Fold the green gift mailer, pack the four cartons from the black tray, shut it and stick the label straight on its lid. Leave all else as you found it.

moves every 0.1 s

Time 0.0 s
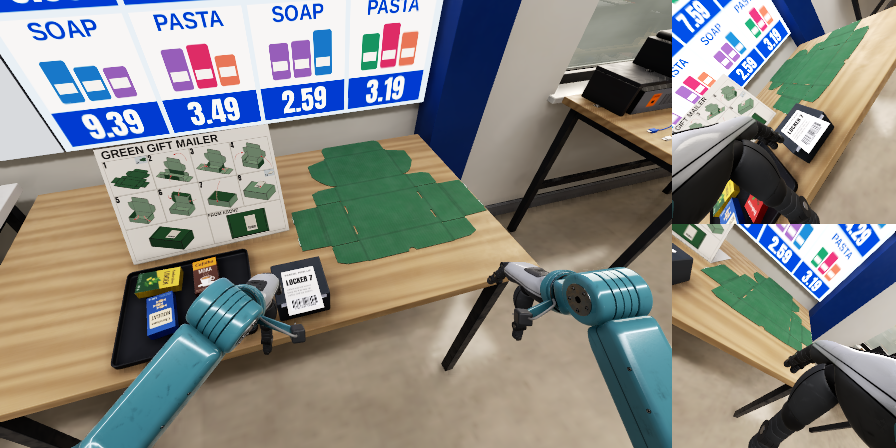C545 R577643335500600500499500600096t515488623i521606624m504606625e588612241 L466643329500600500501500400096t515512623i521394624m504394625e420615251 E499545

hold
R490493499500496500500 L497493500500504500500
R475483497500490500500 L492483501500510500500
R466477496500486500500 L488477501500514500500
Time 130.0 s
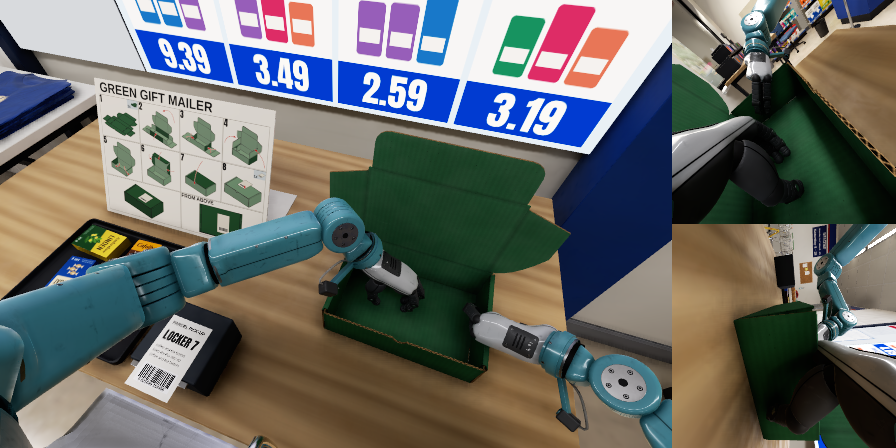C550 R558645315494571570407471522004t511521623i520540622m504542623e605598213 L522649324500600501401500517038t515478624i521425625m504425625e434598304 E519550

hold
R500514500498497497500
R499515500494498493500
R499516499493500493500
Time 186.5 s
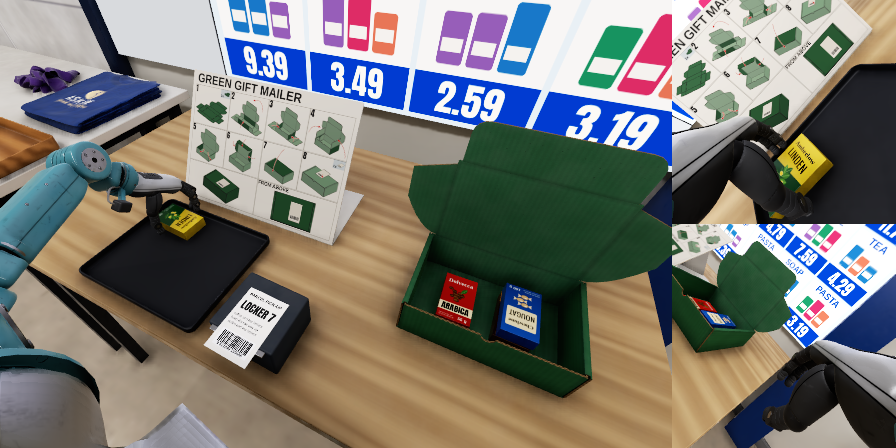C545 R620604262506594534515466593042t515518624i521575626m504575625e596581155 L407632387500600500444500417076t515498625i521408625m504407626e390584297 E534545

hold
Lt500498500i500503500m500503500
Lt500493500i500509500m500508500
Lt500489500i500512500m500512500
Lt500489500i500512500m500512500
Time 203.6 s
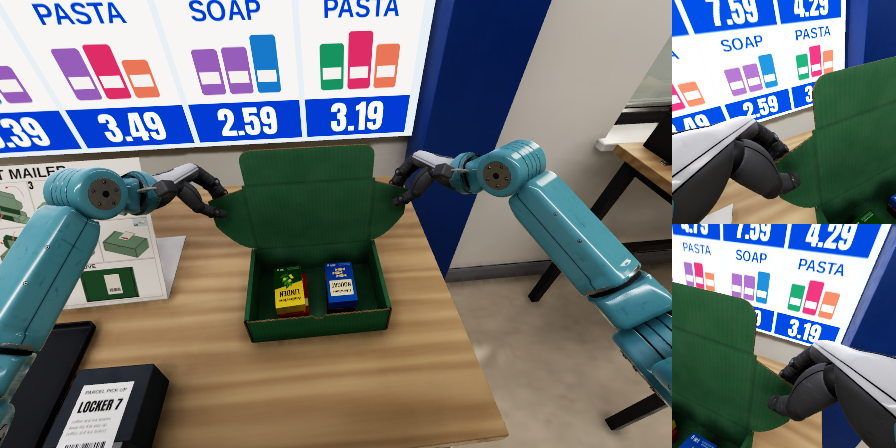C544 R526605377446584507491486599010t515534624i521559626m504559626e591592291 L442605369552584517509514401013t515467624i521439625m504440625e406590268 E487544

Rt500505500i500493500m500494500 Lm500505500
Rt500504500i500493500m500495500 Lt500496500i500505500m500505500
Rt500505500i500494499m500494499 Lt500496500i500506500m500506500
Rt500505500i500498499 Lt500496500i500506500m500505500
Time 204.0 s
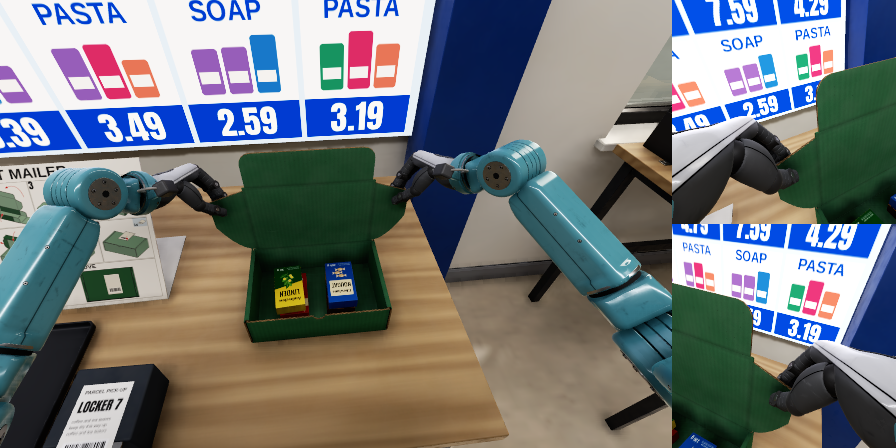C544 R526605377446584507491486599000t515538625i521553626m504553626e591592291 L442605369552584517509514401002t515463624i521445626m504447626e406590268 E487544

Rt500503499i499495498m500499499 Lt500496500i500505500
Rt501511495i499490496m500498498 Lt500496498i500503498m500501498
Rt502517493i499485495m500495497 Lt501488495i499507496m501503497
Rt502519492i499485494m500494497 Lt502482492i499511494m501506496
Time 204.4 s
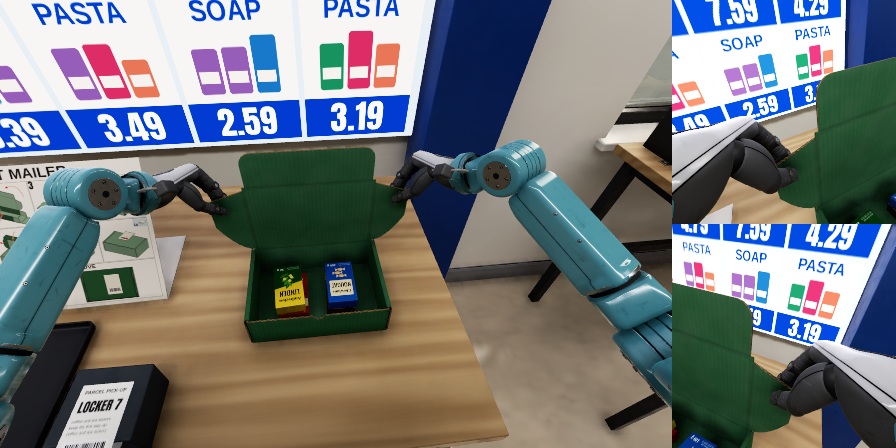C544 R526605377446584507491486599000t516539624i523552626m504552625e591592290 L442605369552584517509514401000t515461624i521448625m504448625e406590268 E487544

Lt502482493
Li499511495
Rt501519492 L500499500
hold
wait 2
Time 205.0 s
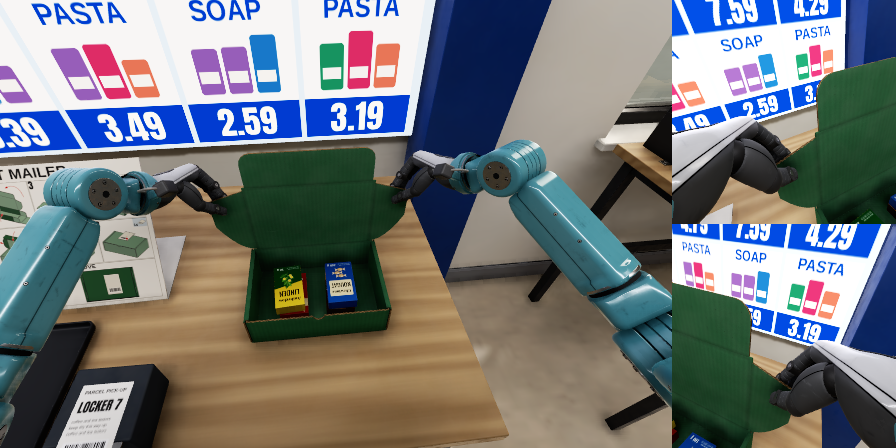C544 R526605377446584507491486599000t516539624i524551626m504552625e591592291 L442605369552584517509514401000t515461624i522448625m505448624e406590268 E487544

R500501495502506501500 L501501495502493499500
R500503490504513502500 L501502490504486498500
R500503486505517504500 L502502486506483497500
R500503486505517504500 L503503487506483497500
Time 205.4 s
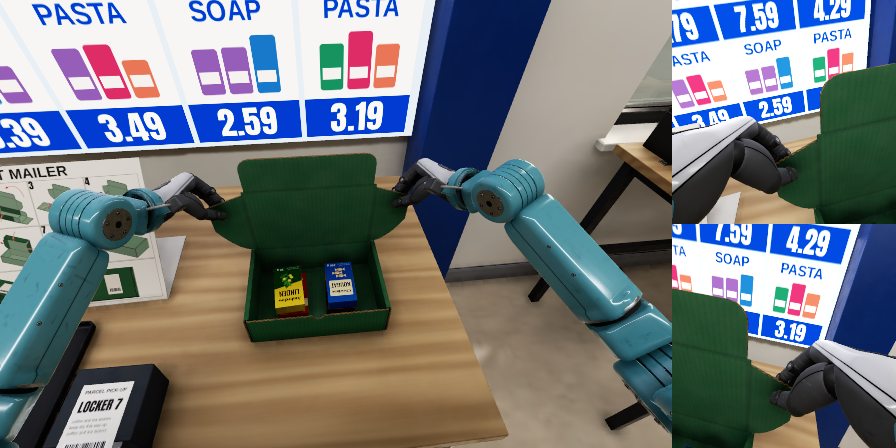C544 R526605373446581523511480597000t515539624i524551626m504553625e591597285 L443606365549581533529520406000t515461623i522448625m505447625e407597262 E487544

R499504486505517504500 L504503487506484497500
R498504485505517505500 L505503486505484497500
R497504483505516505500 L506504485505484496500
R496505484505516505500t503518493m501492496 L507504485506484495500e520519480
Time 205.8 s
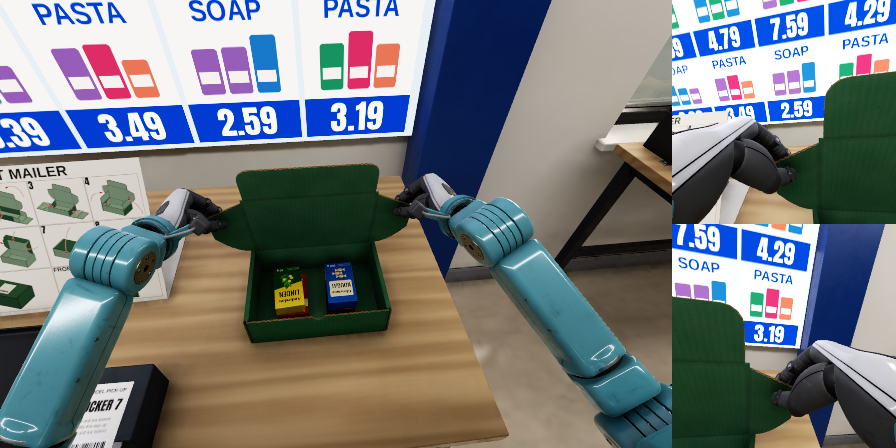C544 R526606367449575542535474590000t514540624i524551626m504554625e585607274 L444606359543575551552525418000t514460623i522449625m505446625e414607253 E487544

R494505484504516506500 L509505486506484495500e517515481
R493506484504516507500 L511505487505484495500t505484494m500510496e518513484
R491506485503516507500 L513506487503484494500e520511488
R490506486501516506500t504518493i496486494m500491496e466514481 L514506488502485494500e520508492
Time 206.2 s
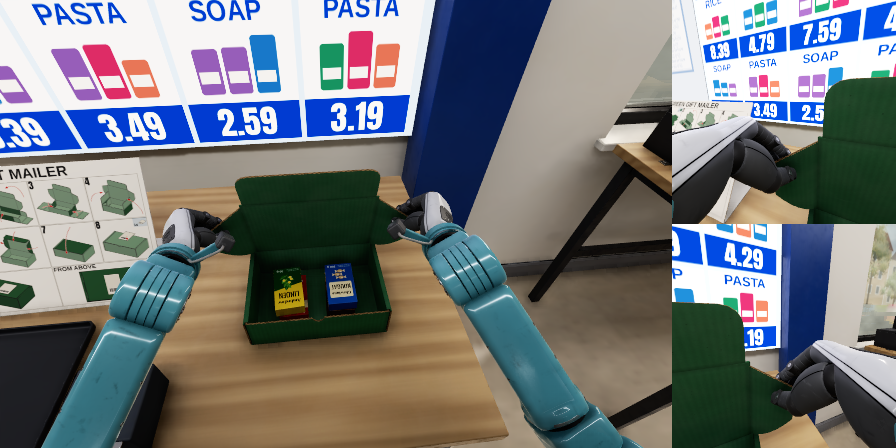C544 R525607362455568558558474577000t515540624i524552626m505554625e572616263 L446608354534568565572526436000t514460623i522447625m504447625e421612246 E487544

R489507486499516506500e471509487 L514506490501485494500e519506496
R488507487499516506500i496484493e476505491 L515507491500485494500e519504499
R487508488499516506500e478503495 L516507491500484494500e519502502
R486509489499515506500e479502498 L517508492500484494500i498512495m501506497e519501505
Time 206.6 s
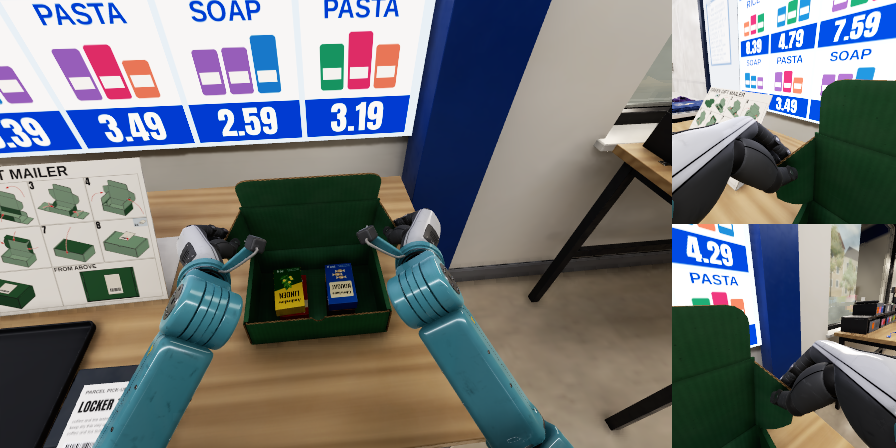C544 R521609357464564567577480561000t516540624i517553626m504551624e561618259 L450610350523564573587520456000t516460623i522447625m504449625e429614245 E487544

R485509490499515506500i502484494m500495498e478501502 L519508494500485494500e520499508
R484509491498515506500e480500505 L520508495500486494500e519498509
R489513488498509504500e494500503 L515512492499492496500e507499504
R495518486499503501500e511500498 L509517488499498499500e497502494
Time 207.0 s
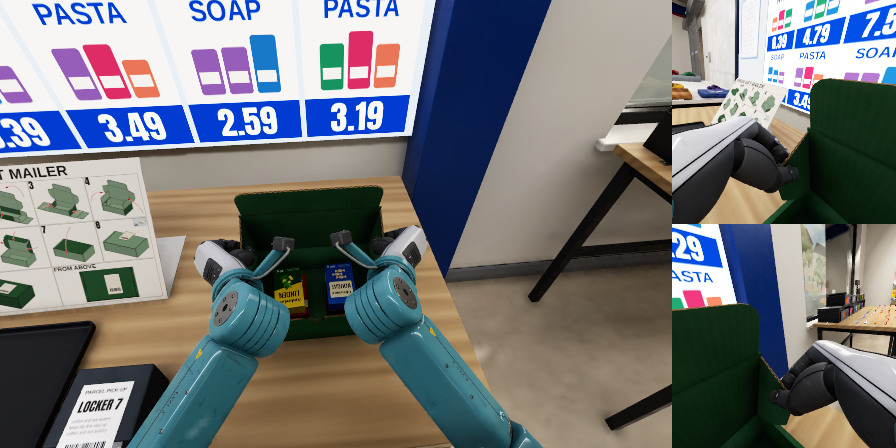C544 R517612352472563573587486546000t517540624i516554626m504550624e555618260 L456612346514562577595514471000t517461624i520446625m505450624e435614247 E487544

R498522484t500518493i503483493m501497499e520500496 L505521486e495505487
R499524485e520499496 L505524486e497505485
R499526487e516500492 L505526488t500483493i500514494m500503498
R499527490t499517492 L504526490
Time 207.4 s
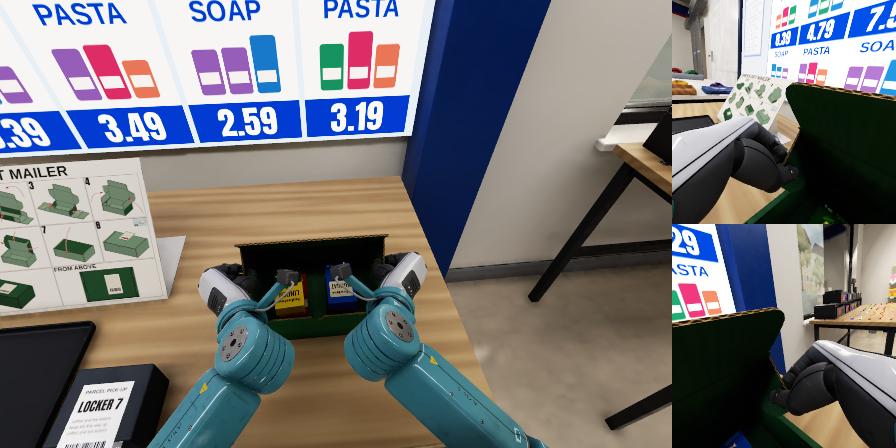C544 R517621346472562573588485546000t517540624i516553626m505550625e563618258 L456621340514562577595514472000t518461624i521446625m505451624e433616240 E487544

R499523493 L503522493498501500500
R499517495t498517493 L503517496t499483493i498513495m500501500
R499511498
L503505500
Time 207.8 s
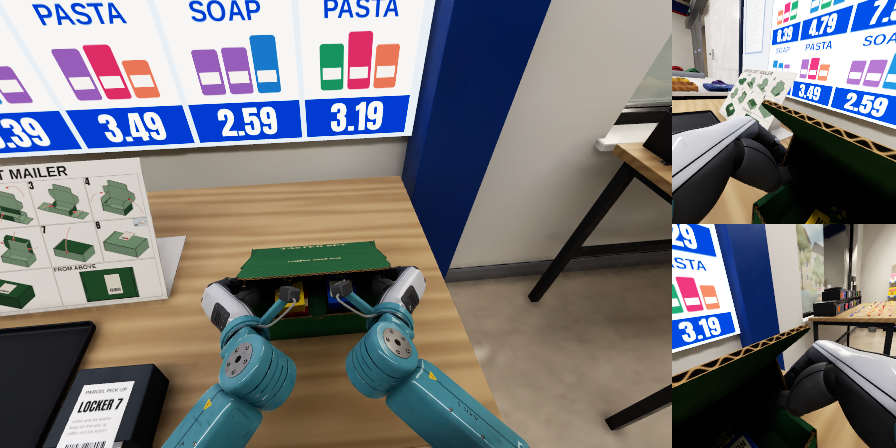C544 R518626344472562573588485546000t517540624i516553626m505550624e565619254 L457626338514562577595514472000t517460624i520445626m505450624e432617237 E487544

Rt497518493i503483493m500498499 Lt499484493i499515494
hold
Lt499488495i500511495
Lt500496499i501504499m500501500
Rt496518493i503482493 Lt500501500i501499500m500499500
Lt500501500i500499500m500498500
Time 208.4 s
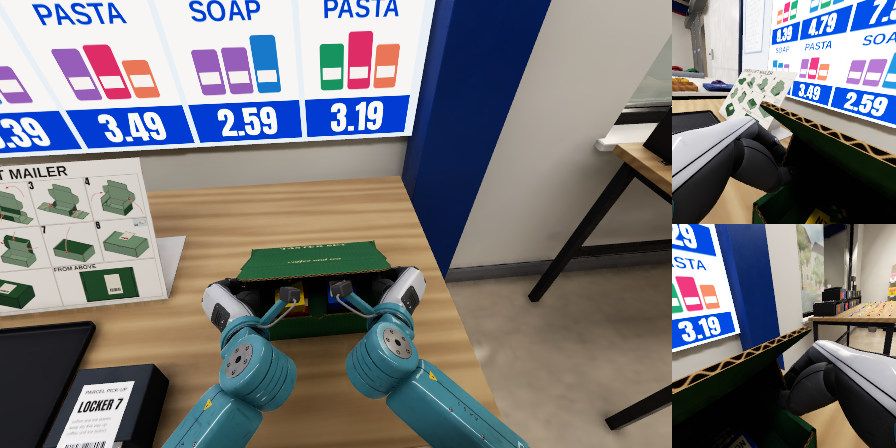C544 R518626344472563573588485546000t517540624i518554626m505550624e565619254 L457626338514562577595514472000t518462624i520444626m505450625e432617236 E487544

Lt500502500i500498500m500498500
Rt493517492i499483493 Lt500502500i500499500m500498500
Lt500506500i500495499m500492500
Lt499511501i500489499m500485501
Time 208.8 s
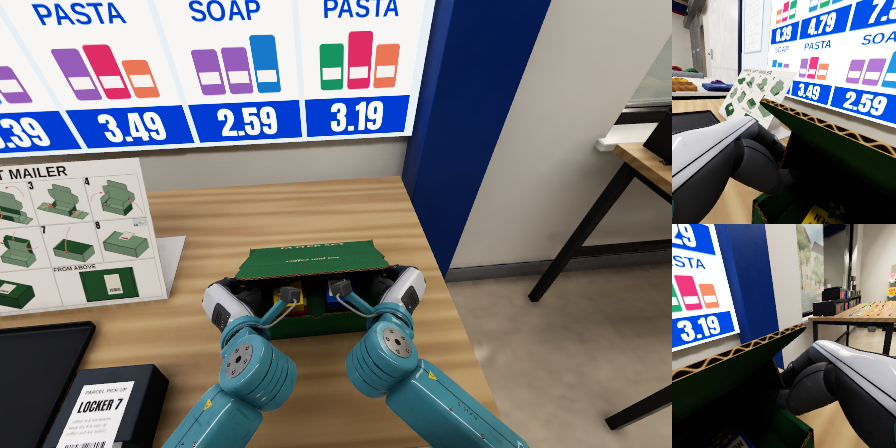C544 R518627344472563573588486546000t519539624i522554627m505550624e564619254 L457627338514563577595514471007t517464624i520440626m505445625e432617236 E487544

L501502501t498516500i501483498m500485500
Lt498519500i501478497m500484500
Rt491519492i497485494m499500500 Lt499519500i501482499m500483500
Lt500519500i500486501m499481501
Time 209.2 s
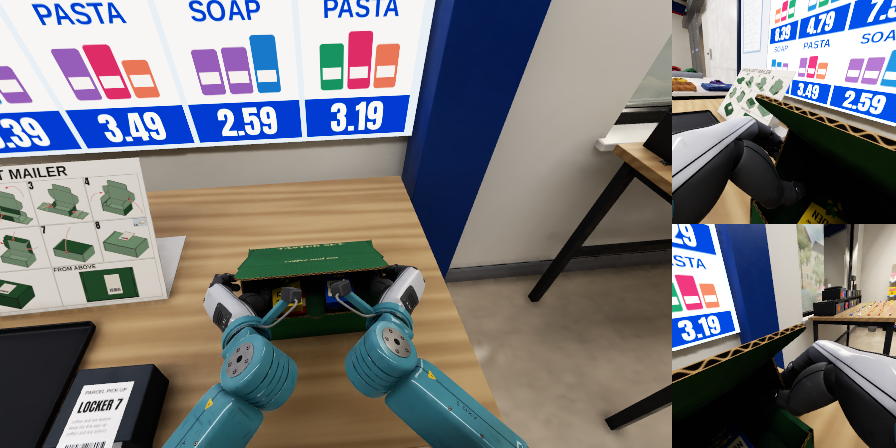C544 R517627344472563573588486546000t519539624i522553626m504549624e564619254 L457627338515563576595514471049t515485624i521417624m505425625e432617236 E487544

Lt500519500i500489502m499480500
Ri499483493 Lt500515500i500486501m500481500
R500502499 Lt500511500
Rt492517492i501481492m501499499
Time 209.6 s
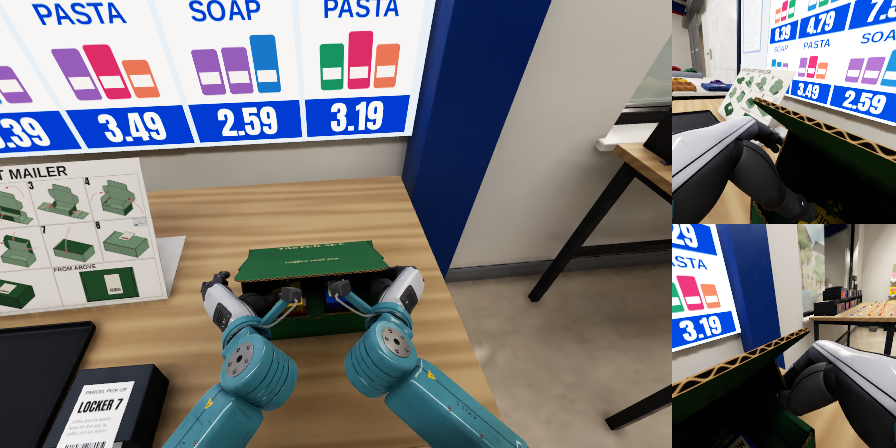C544 R517626344472563573587486546000t516540624i517554626m504550625e564619254 L457627338515563576595514471090t515505625i521400625m504401626e433617236 E487544

Ri503480491 Lm500498500
hold
Ri502482492
L500499496
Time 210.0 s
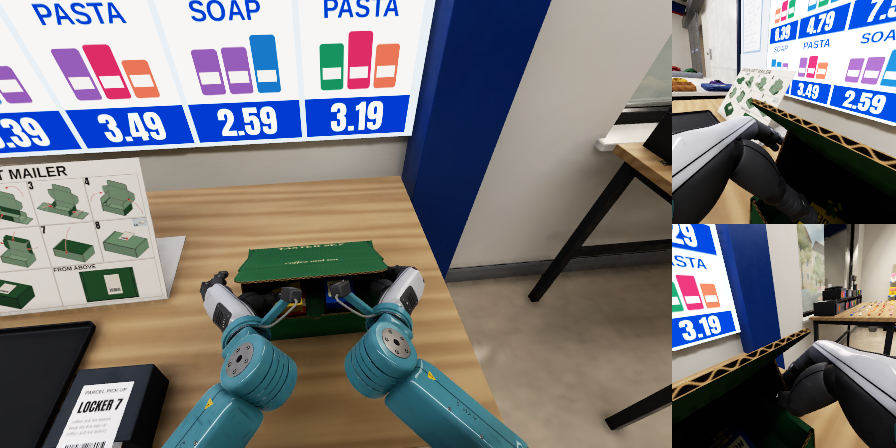C544 R517627344472563572588486546000t516539624i520553626m505550624e564619254 L457627338515563576595514471094t515508624i521399625m504399626e432617236 E487544

Ri500483493m500499500 L500498491
L499496483
L495493477
L481487478499502501500e478501483
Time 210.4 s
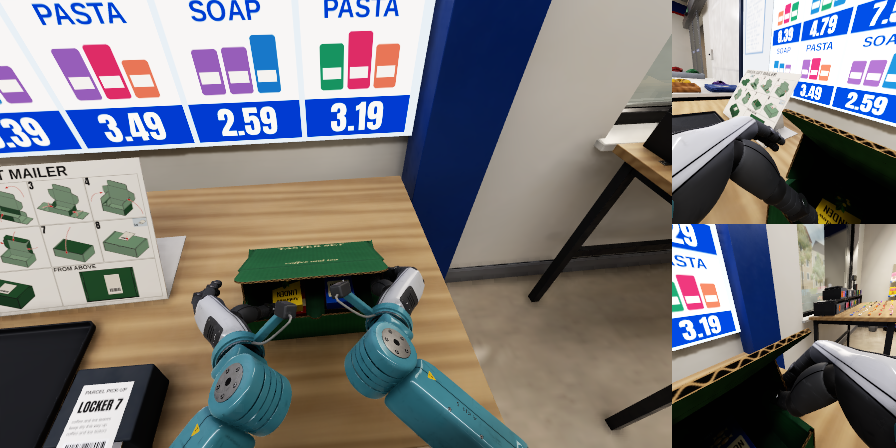C544 R517627344472563572587486546000t516539624i518553626m505550624e564619254 L455625330515563576594514470094t515508624i521399625m504399626e431618231 E487544

L467482483498504503500e465497487
Ri501482492 L468477492497508505500e463493496
L478474500495512507500e467491506
Ri500483493 L485474505494514508500e470488513
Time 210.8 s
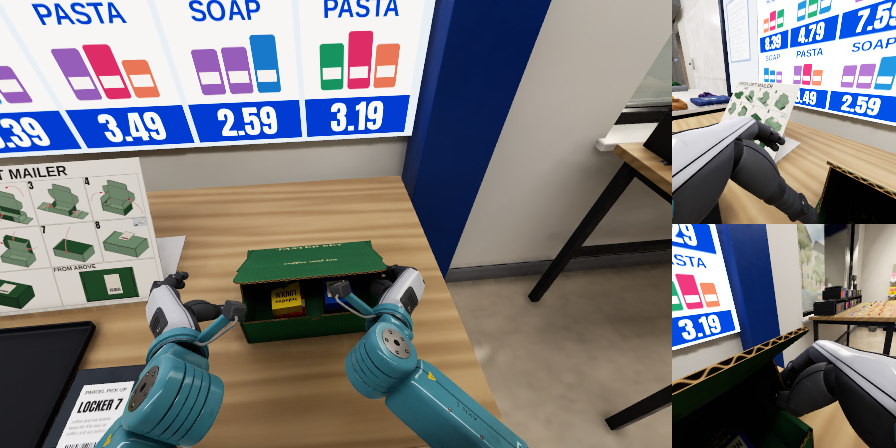C544 R517627344472563572588486546000t519538624i524552626m505550624e564619254 L444614327520569570588519456094t515508624i521399625m504399626e416616229 E487544

Rt491519492i497487495m500497498 L488475506493515508500
Rt490520492i496489496 L489475506493515508500
L491476506494515509500
Ri497487495 L495478507494514509500
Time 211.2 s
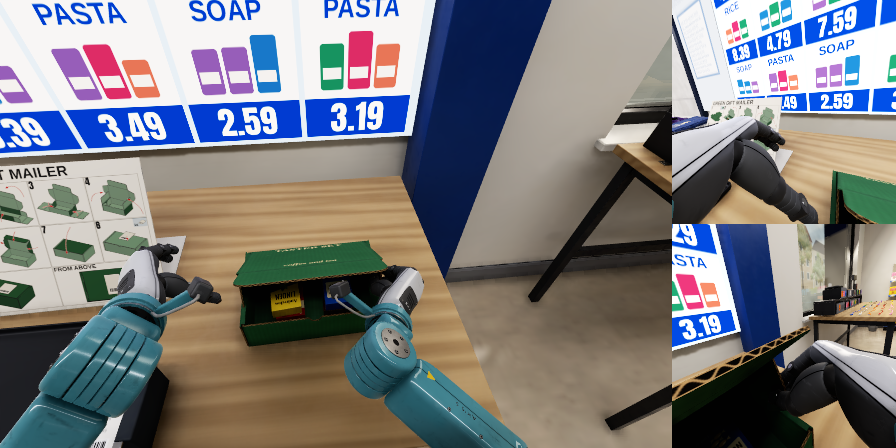C544 R517627344472563572587486546000t518538624i523553626m504548623e564619254 L440604330524578558573525436094t515508624i521399625m504399626e405610236 E487544

L499480508494514508500
L504482508494515508500
L509484509494515508500e489482526
L514486511493515508500e495482528
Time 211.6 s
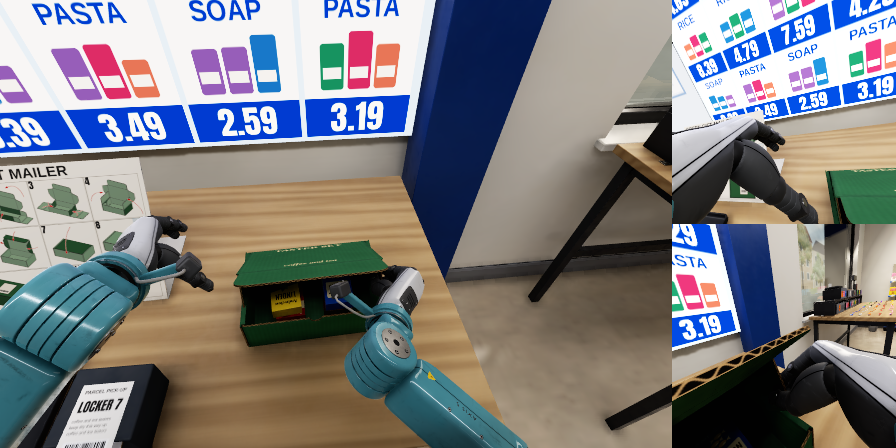C544 R517627344472563572587486546000t518538624i523553626m504548623e564619254 L442597333525586544554526420094t515508624i521399625m504399626e399602246 E487544

L517488512493515508500e501483529
L520489512494514508500e505484529
L522491512494514508500
L523490512494515508500
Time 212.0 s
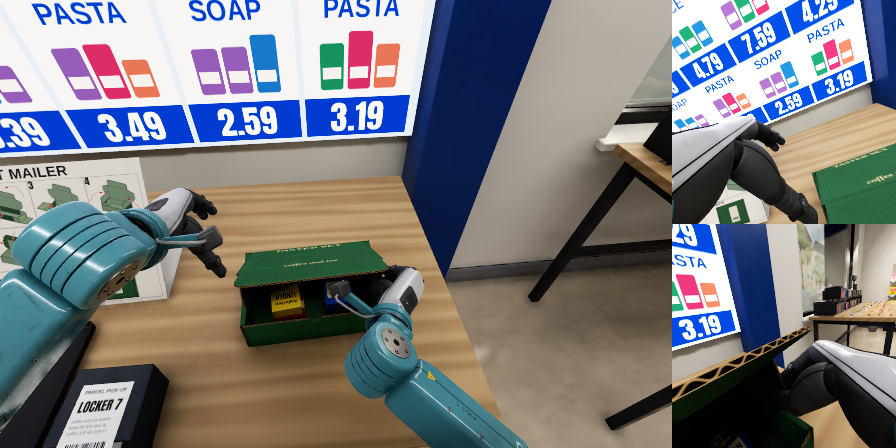C544 R517627344472563572587486546000t518538624i523553626m504548623e564619254 L451593337522593530531522408094t515508624i521399625m504399626e400595259 E487544

L523490512494515508500
L524491511494515508500
L526493511494515508500
L529496509494514508500
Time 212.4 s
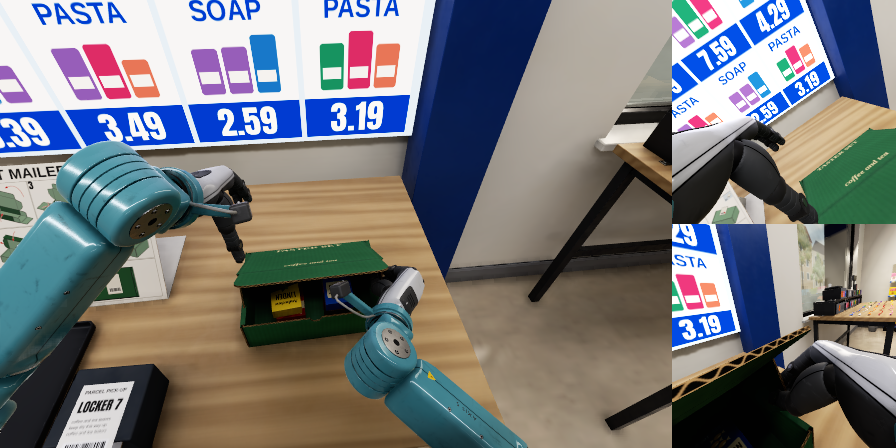C544 R517627344472563572587486546000t518538624i523553626m504548623e564619254 L462590342516597517507516402094t515508624i521399625m504399626e406587271 E487544

Ri497486494 L533500508494514508500
L539505505494515508500e520480522
L543509503494515508500e520478522
L544511501494514507500e526483519
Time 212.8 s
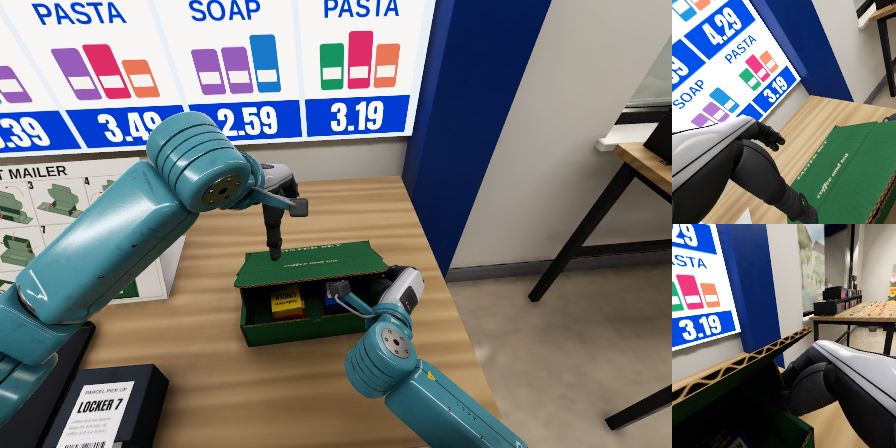C544 R517627344472563572587486546000t517538624i521553626m504548623e564619254 L478592343505600505484506401094t515508624i521399625m504399626e415579280 E487544

L541511501495512506500e529489514
L527507500497508504500
L513504500498504502500
hold
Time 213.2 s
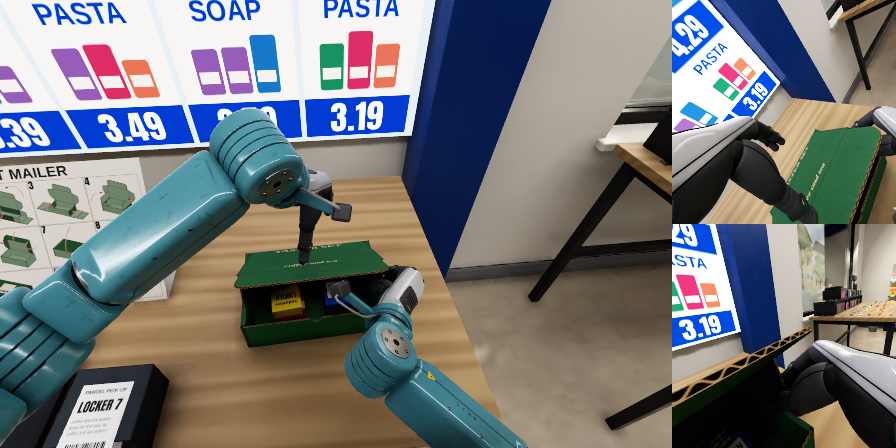C544 R517627344472563572587486546000t517538624i521553626m504549623e564619254 L488595343500600500474500403094t515508624i521399625m504399626e424576284 E487544

hold
hold
Rt496510496i499492497m500499499 L498509491500497500500
Rt499500500i500499500m500499500 L496516485500495500500
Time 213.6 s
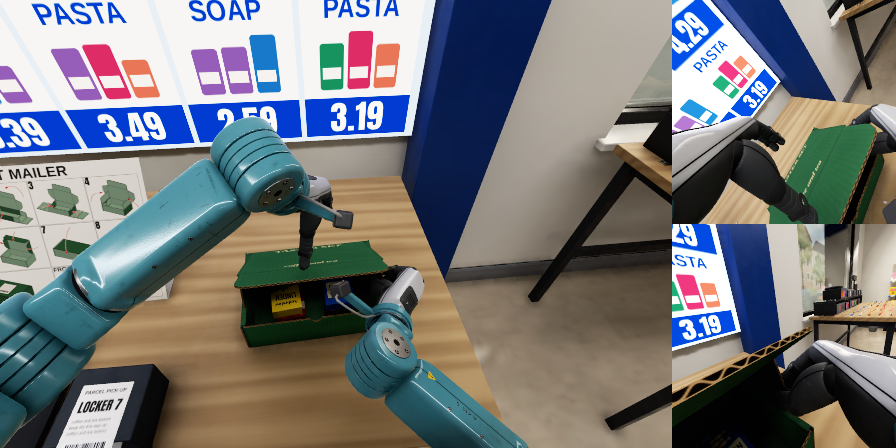C544 R517627344472563572587486546000t517538624i521553626m504549623e564619254 L488598341500600500477500403094t515508624i521399625m504399626e424577284 E487544

R501499496t500499500i500501500m500501500 L497512488
R501498491t499499500i500502500m500502500
R504496484t499499500i500502500m500503500
R509493478t499498499i500507501m500503500
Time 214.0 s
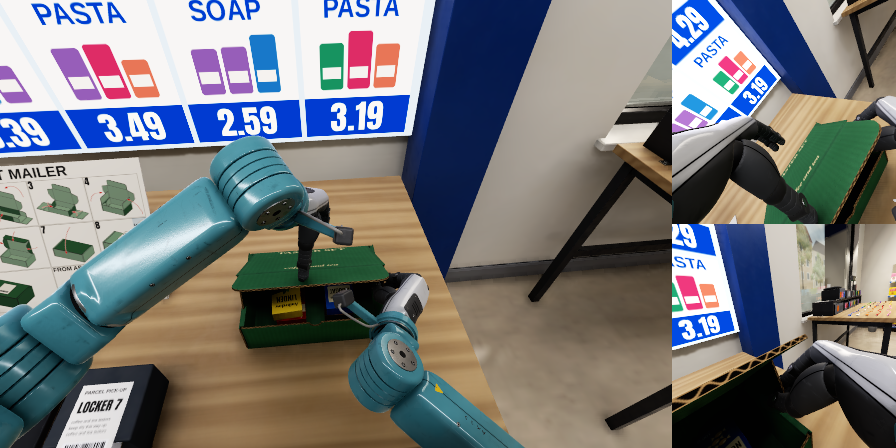C544 R519626339472563572587486547003t517534625i521553626m504551623e566619251 L487600339500600500478500402093t515507624i521399625m504399626e423580282 E487544

R525488482500498500500t499493499i500511498m500510501e529495488
R541485492499496500500t498491498i500517499m500512501e545489493
R544484504497491500500t498493499i500510498m500510502e553483501
R537485513495486499500t498496499i500504500e556476510 L502503499
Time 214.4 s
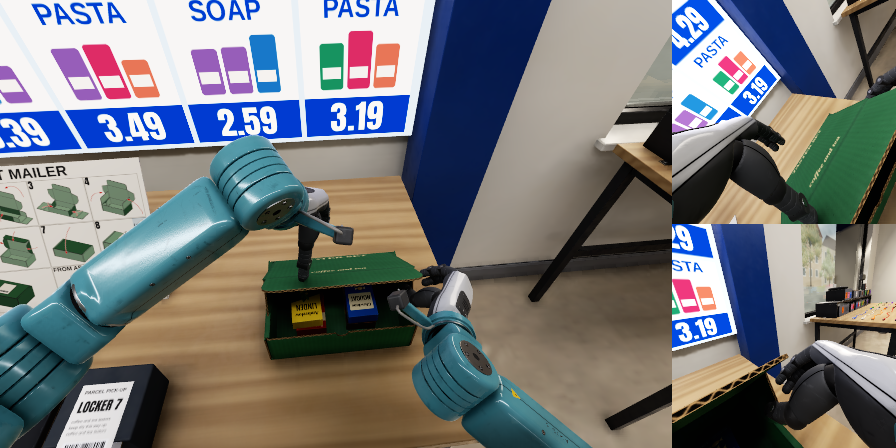C544 R534620337465566567582488556027t515523624i521567625m504563625e583615248 L487600339500600500478500402093t515507624i521399625m504399626e423580282 E487544

R530486518494483499500t498500500i500498500m500502501 L509519490
R525488521494483499500m500501500 L518536480
R518492525494483499500t500505500 L523546478
R511495531495483499500t500508499 L523551481501500500500
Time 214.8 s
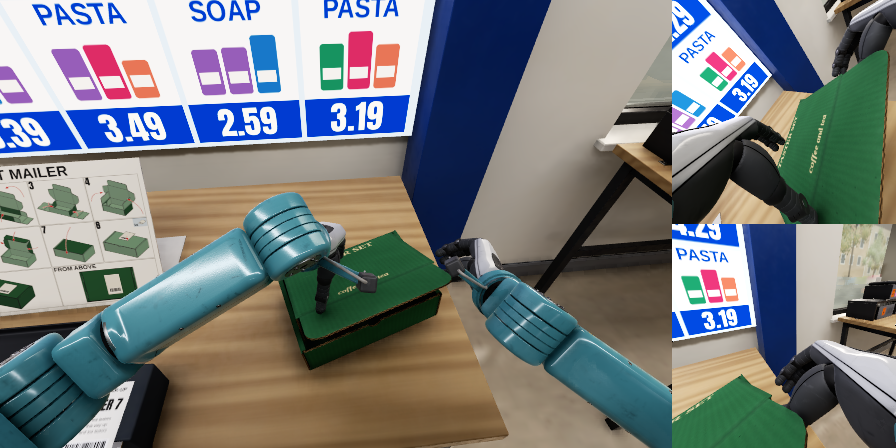C544 R542616346450571549564492576030t514519625i521565625m504564625e603602255 L495614332500600499478499402094t515509624i521399625m504399626e425587279 E487544

R501500538494483499500t500509499e518474534 L517554485503500500500t500499500
R492506543493483499500t501508499e505480541 L510551488506500501500
R485509546494483499500 L504537492511500501500
R483512547494483500500t501502501 L502522495517500502500
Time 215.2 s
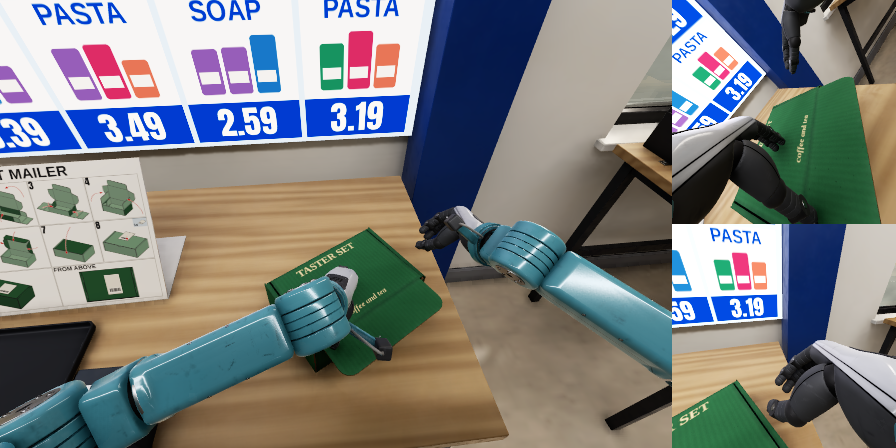C544 R538619363441576529543499590021t515529624i521565625m504564625e606593271 L499632328498599511478511403093t515507624i521399625m504399626e427596271 E487544

R483513547494483500500 L501513497520500502500e494512487
R482513547494483499500 L499515497520500503500e494511487
R478513546494482499500 L497521499520500503500e495513485
R473513542494482499500 L495526502520500503500t505495502
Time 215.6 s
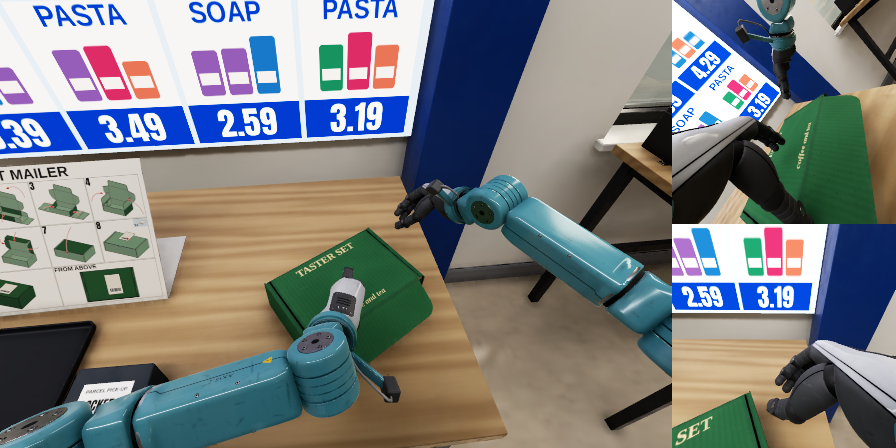C544 R530624383437578506518507598020t515529625i521565625m504564625e596588291 L500632328495593537477535409096t511514622i521399625m504399626e426600268 E487544

R463511531494483499500 L493527505520500502500t508494502
R452510519495484499500 L491522509519500501500t505487504
R446510508495486499500 L491519510514500501500t502482505
R447509501496488499500 L498502503507501499500t502491502
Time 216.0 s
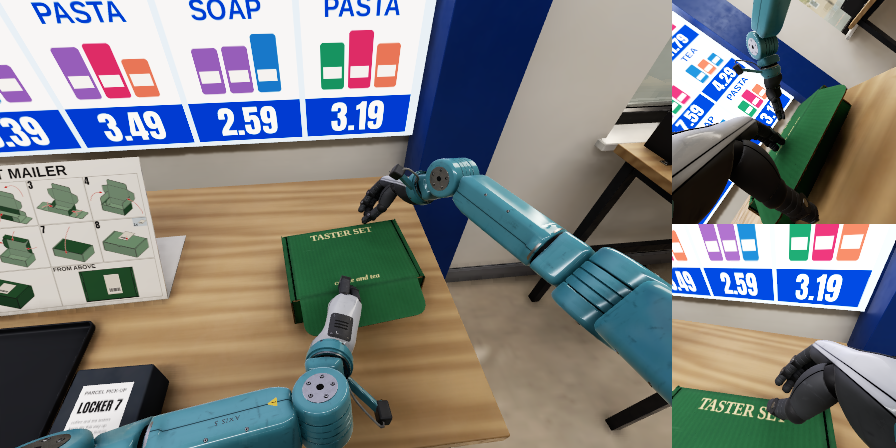C544 R510628388439578485495515599020t515529625i521565625m504564625e577585304 L499638330492584553476550417090t518504625i521399625m504399625e426604262 E487544

R454516494497490499500 L500493498495500498500t499500500
R462526492498493499500 L500490497486500497500t498504499
R474527491 L501487497482500497500e499490512
R484527487m499506503 L501486494482500498500e500489513
